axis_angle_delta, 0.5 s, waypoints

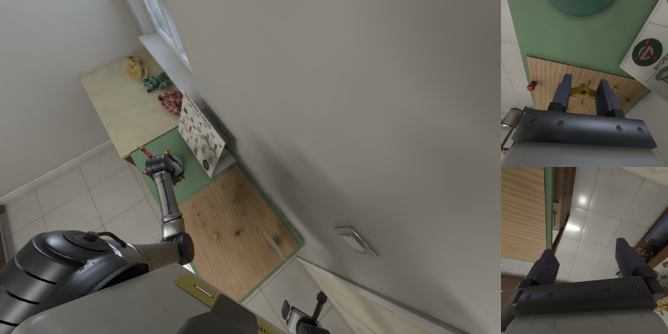R 50 -250 203, 0 0 -100, 0 -100 0, 94. L 272 463 177, 0 0 -100, 93 -38 0, 41. Base. Head 27 68. Camera 211 26 961, 33 17 -93, 46 -89 0

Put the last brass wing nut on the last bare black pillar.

right position: 0.0 0.0 0.0
left position: -2.9 10.2 5.5; rotation: 0.01 0.02 1.00 33.1; gripper: 3.1
base: 0.0 0.0 0.0
